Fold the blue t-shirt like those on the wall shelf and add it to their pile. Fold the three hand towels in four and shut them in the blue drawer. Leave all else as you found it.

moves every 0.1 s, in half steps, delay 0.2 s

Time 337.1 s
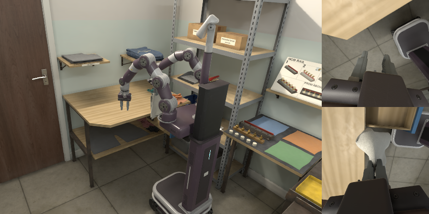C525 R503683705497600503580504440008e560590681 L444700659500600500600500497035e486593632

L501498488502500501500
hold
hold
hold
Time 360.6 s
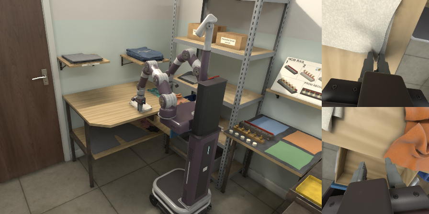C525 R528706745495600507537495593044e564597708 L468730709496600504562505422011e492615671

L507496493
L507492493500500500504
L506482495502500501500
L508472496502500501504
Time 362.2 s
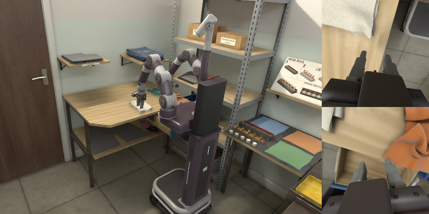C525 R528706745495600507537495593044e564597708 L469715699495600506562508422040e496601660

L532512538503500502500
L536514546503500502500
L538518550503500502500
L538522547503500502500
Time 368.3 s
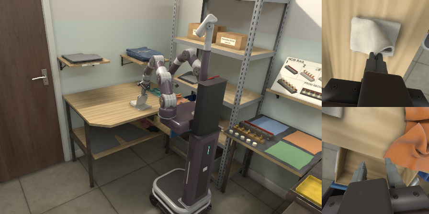C525 R528706745495600507537495593044e564597708 L471697736482596522560528425005e503604669

L460458555520500517500
L458470559520500517500
L457484560521500515500
L457502560521500515500
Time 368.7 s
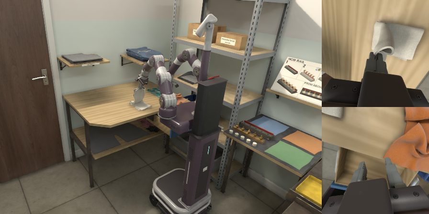C525 R528706745495600507537495593044e564597708 L463688748472589535555545430005e502606670

L460514555520498514500
L468520541515498510500
L479516526510500507500
L490510510
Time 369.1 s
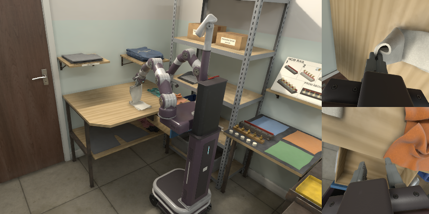C525 R528706745495600507537495593044e564597708 L454689760464581546551559437005e499614676

L499502502503500502500
hold
L501498498
hold
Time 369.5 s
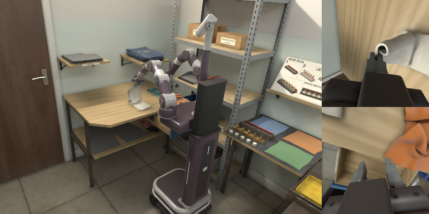C525 R528706745495600507537495593044e564597708 L452691763462579548549562439005e499615677

hold
hold
hold
hold
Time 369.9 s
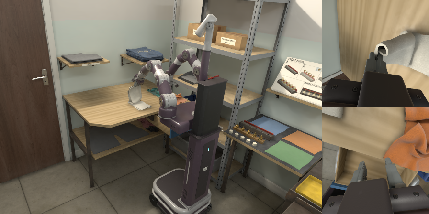C525 R528706745495600507537495593044e564597708 L452691763462579549549562439005e499616677

hold
hold
hold
hold
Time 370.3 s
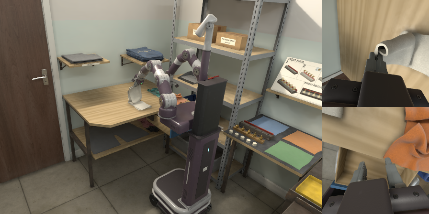C525 R528706745495600507537495593044e564597708 L452691763462579549549562439005e499616677

hold
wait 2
L500484497503500502500
L498468499507500507500
L500452500510500510500
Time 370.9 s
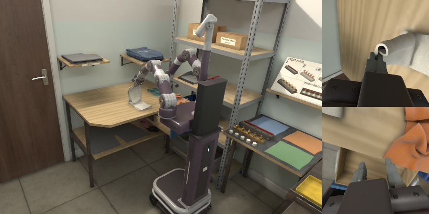C525 R528706745495600507537495593044e564597708 L452691763462579549549562439005e499615676

L500448500512500511500
L498450503513500509500
L494462508511500508500
L488482513508500506500
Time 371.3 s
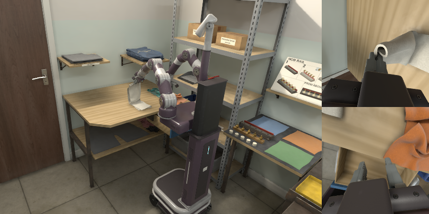C525 R528706745495600507537495593044e564597708 L451682763456572554544570444005e501610673

L484502518
L486524517500500500500
L488534513497500498500
L491534509495500497500
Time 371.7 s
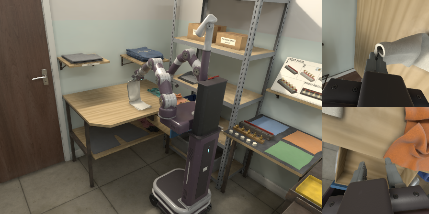C525 R528706745495600507537495593044e564597708 L449680767454568557542573447005e500613675

L497526505
L500512500
L502504497500500500500
hold
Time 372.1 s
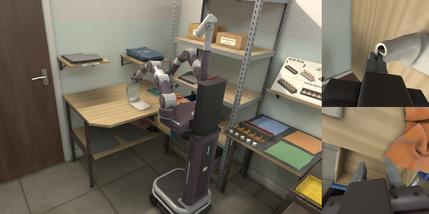C525 R528706745495600507537495593044e564597708 L447687769456570556544571445005e498618678

hold
hold
hold
hold
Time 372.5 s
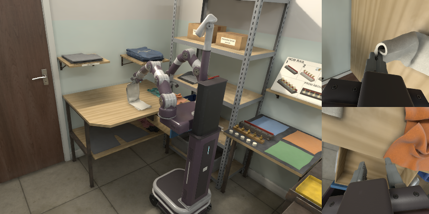C525 R528706745495600507537495593044e564597708 L447687769456570555544571445005e498618678

L507508490495500497500
L517522480489502492500
L528532468482502484500
L535532458478500482500
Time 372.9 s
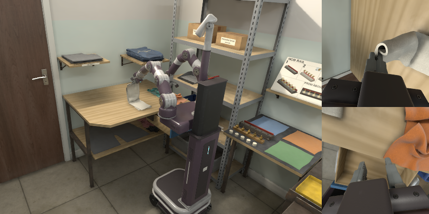C525 R528706745495600507537495593044e564597708 L448688768457572554545569443004e498618678

L540532450475500480500
L544530445474500479495
L545530441472500477500
L545534441472500477500
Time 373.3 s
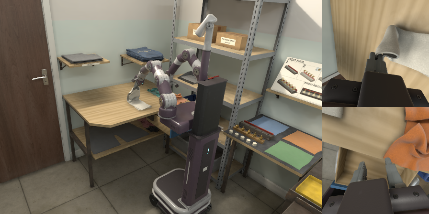C525 R528706745495600507537495593044e564597708 L455695759467585541553553433003e499615677

L545538444472500480500
L544542445474500481500
L540546447477500481500
L538548451480500483500
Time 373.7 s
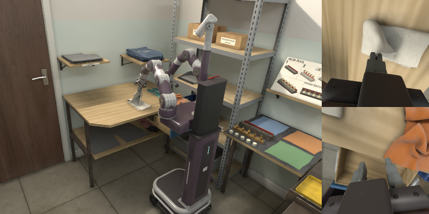C525 R528706745495600507537495593044e564597708 L465703748480595524559531425002e500615677

L537552452482500487500
L534554456484500488500
L532554459487500491500
L531554460490500490500
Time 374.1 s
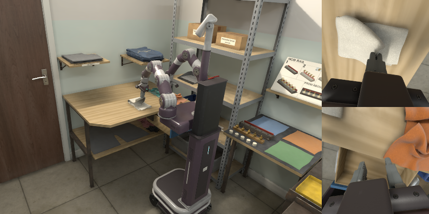C525 R528706745495600507537495593044e564597708 L472713738491599511561515422002e500618678

L525542469493500493500
L518528478495500497500
L510514490
L503504495498500499500
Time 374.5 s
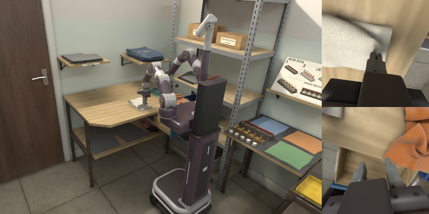C525 R528706745495600507537495593044e564597708 L478724731496600505562506422002e500620679

hold
hold
hold
L508502496
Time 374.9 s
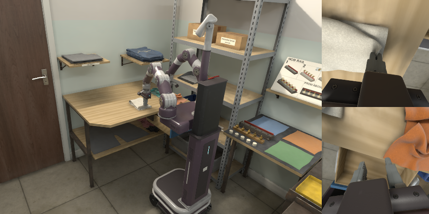C525 R528706745495600507537495593044e564597708 L479725731497600504562505422002e500621680

L516506494500500500510
L519508491500500500505
L514504490
L510500493500500500508
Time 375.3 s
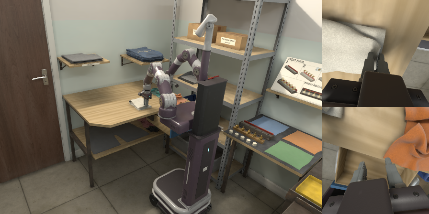C525 R528706745495600507537495593044e564597708 L481726730497600504562505422005e501621680

L507498493500500500516
L506498492
L506498492500500500509
L505496493502500501500
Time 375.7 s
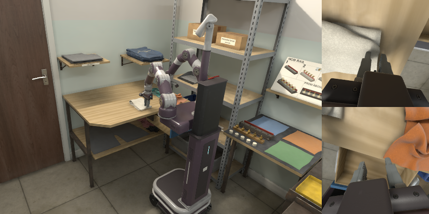C525 R528706745495600507537495593044e564597708 L483727729497600504562505422021e502620679

L502492494502500501510
L500484497503500502500
L497478498507500505510
L496476499507500505500
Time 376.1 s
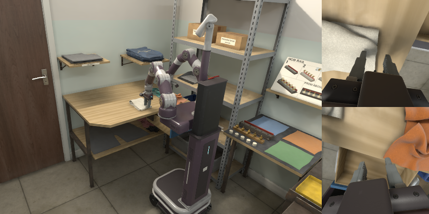C525 R528706745495600507537495593044e564597708 L483725728496600505562507422040e502618678

L497476500507500505500
hold
hold
L498498499
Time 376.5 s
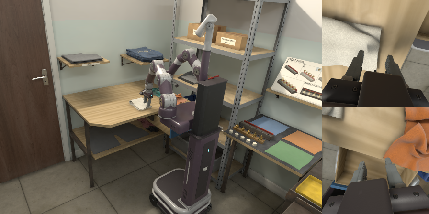C525 R528706745495600507537495593044e564597708 L483721728493599510562512422050e503614676

hold
hold
hold
R486502492500490500500 L485492487500504500497
R470506486500482500500 L464486474500508500500
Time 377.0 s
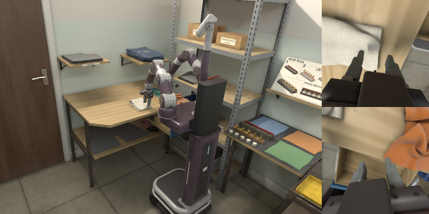C525 R528706745495600507537495593044e564597708 L482721728493599509562512422050e503614676

R454508479501474498500 L442480464498510499500
R440510477503468500497 L428476456496512499495
R435512473503464500500 L423474453497514500500
R435514473501462498500 L424474451497514500497
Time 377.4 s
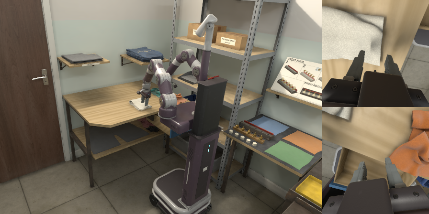C525 R521708742495600507524495597044e558600707 L474718723494599509557511419042e497611671

R435514473501462498500 L426478452496514502500
R435514473503464500500 L429482459496514502500
R433514474503464500500 L432490464497512500500
R431514473503462500497 L436496466497512500497
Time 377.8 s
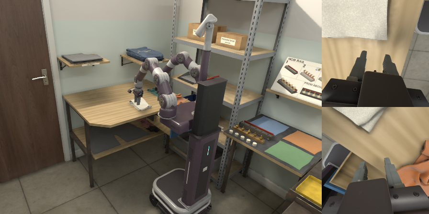C525 R507711737495600507497493600041e549605705 L458713713495600508548510413039e489609665

R429516472501462498500 L437498467499512502500
R431516473500464500497 L439500469499512502500
R429518472502464501500 L439500471499512504500
R431518473503464500500 L441502473499512504500
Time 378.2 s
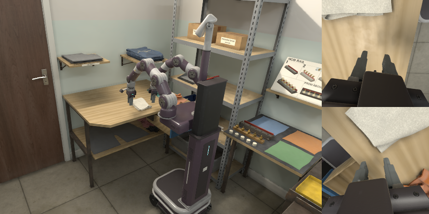C525 R492714732495600507470492595037e540613703 L444713706496600507540508409036e482611661

R432524471501466498500 L448502473499512502500
R437530472500468497500 L456502476499510502497
R447528477500474500500 L468502482499508502500
R466520486499482502500 L481500492500506503500
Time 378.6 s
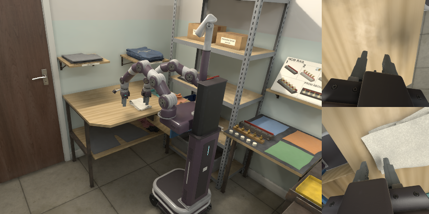C525 R477719726496600506447492584037e531624700 L432714700495600507531508405036e476614658

R484510491 L493498495
hold
R502498501
hold
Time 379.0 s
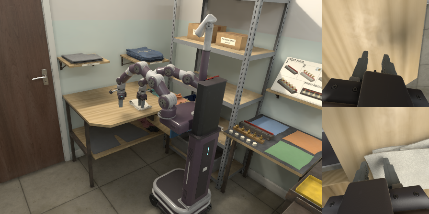C525 R471723723496600505438493578037e528629699 L428714698495600507528509404033e474615658

hold
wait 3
L504496501
R504498501
hold
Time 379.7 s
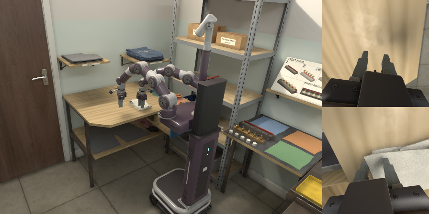C525 R471723723495600505438493578037e529629699 L428714698494600507528509404033e474615658

hold
hold
R499510504
R497522508501500498497
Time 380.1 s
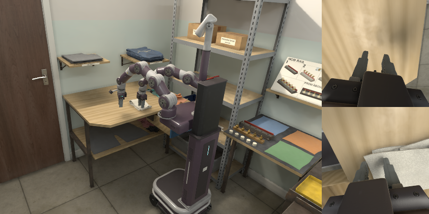C525 R471723723495600505438493578037e529629699 L428714698494600507528509404033e474615658

R496526509
R497522508500500500496
R498512506
R500504503500500500492
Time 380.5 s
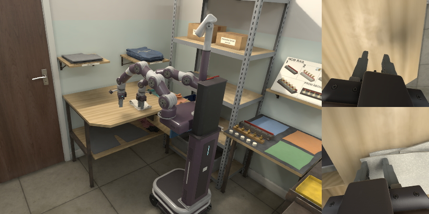C525 R470728725496600505438494578030e527634700 L428714698494600507528509404033e474615658

R500500503
R500500503500500500495
hold
R500500503500500500493
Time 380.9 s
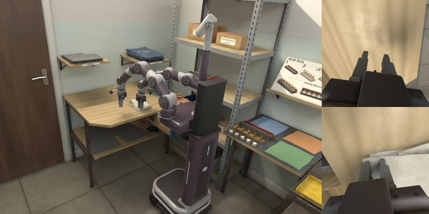C525 R469729726497600505438494578017e527636701 L428714698494600507528509404033e474615658

hold
R500498503498500499497
hold
R499498502497500500495
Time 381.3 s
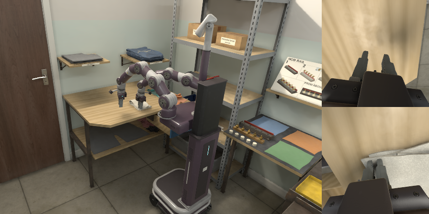C525 R469729726497600505438495578004e526637701 L428714698494600507528509404033e474615658

hold
R502498501
R502498501
hold
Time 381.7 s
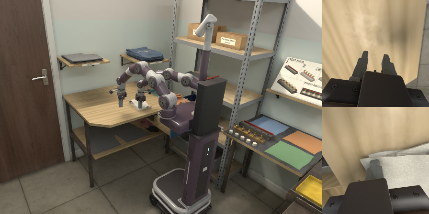C525 R468729726497600503438496578000e526638702 L428714698494600507528509404033e474615658

R502496501
R503494502
R505484503
R507474505
R508462506
R510460507502500501500
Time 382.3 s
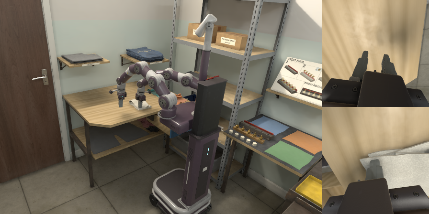C525 R468727727497600503438496578000e527636702 L428714698494600507528509404033e474615658

R507474505
R504490501
hold
R503498500
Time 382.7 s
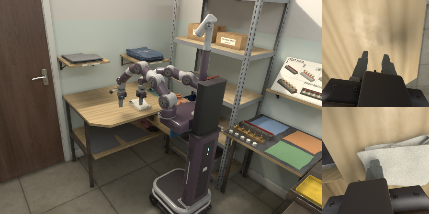C525 R469721728497600504438495578000e528632702 L428714698494600507528509404033e474615658

R503498500500500500519
R503504495
R503512490500500500534
R501518488
R500518490500500500503
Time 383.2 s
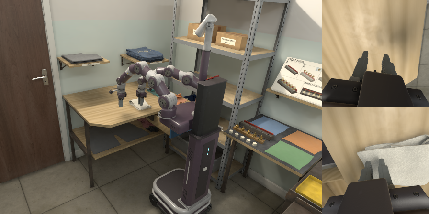C525 R470722728497600504438495578034e528632701 L428714698494600507528509404033e474615658

R503522492
R503526495
R502526497
R501522498500500500492
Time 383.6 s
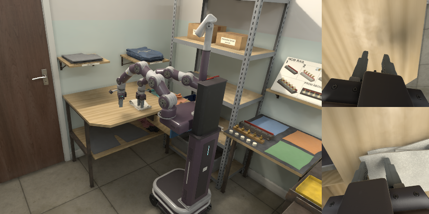C525 R469727726497600504438495578041e527635701 L428714698494600507528509404033e474615658

R501514498
R503506500500500500490
R503506500500500500490
R503506500498500499490
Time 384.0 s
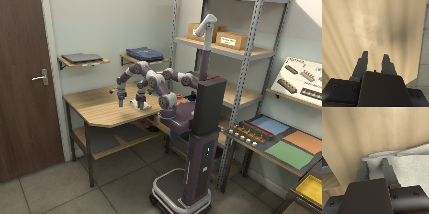C525 R469730726497600504438495578029e526637701 L428714698494600507528509404033e474615658

R503506500498500499492
R503508502498500499490
hold
R504508501498500499493
